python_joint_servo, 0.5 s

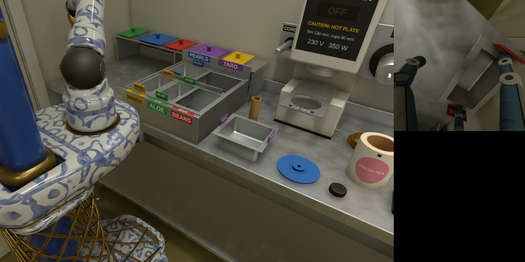R joints -38 55 33 69 -28 64 -25, 389 477 941, -1 0 -100, -10 99 0, 142, tips 0 -76 146, 74 42 147, -76 42 144. Torso joints 576. Base. Camera -368 -646 1425, 70 44 -56, 56 -83 5
arm.servo_j([-0.658, 0.956, 0.568, 1.206, -0.497, 1.126, -0.428])
arm.gripper.move(0.142)
arm.move_thumb(0.000, -0.076, 0.146)
arm.move_index(0.074, 0.042, 0.147)
arm.move_middle(-0.076, 0.042, 0.144)
torso.move(0.576)
base.move(0.000, 0.000, 0.000)

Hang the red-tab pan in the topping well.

arm.servo_j([-0.593, 0.832, 0.586, 1.326, -0.470, 1.124, -0.284])
arm.move_thumb(0.000, -0.075, 0.146)
arm.move_index(0.097, 0.043, 0.133)
arm.move_middle(-0.103, 0.046, 0.126)
